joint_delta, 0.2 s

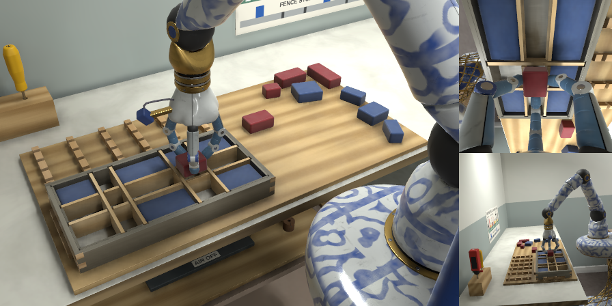R joints -51 30 -27 111 20 44 41, 436 213 883, 0 2 -100, 87 -49 -1, 37, tips 0 -30 146, 25 15 146, -18 11 144. Torso joints 506. Base. Camera -208 515 1427, 69 -40 -60, -50 -87 0

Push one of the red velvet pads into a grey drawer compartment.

R505505504505506489494486t500503499i497496499m501499499
